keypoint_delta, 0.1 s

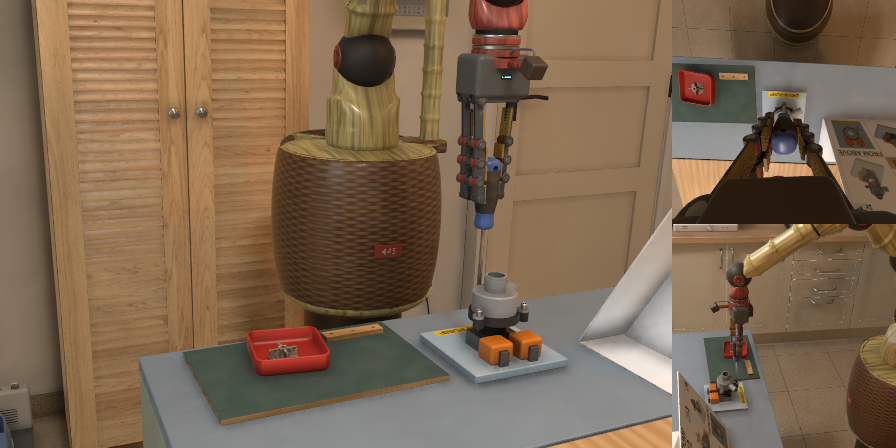R 213 206 1008, 0 100 0, 88 0 47, 30. Base. Camera 445, 0 26 97, 100 -2 0

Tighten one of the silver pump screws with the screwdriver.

R500501500507501505491500496 B500500500
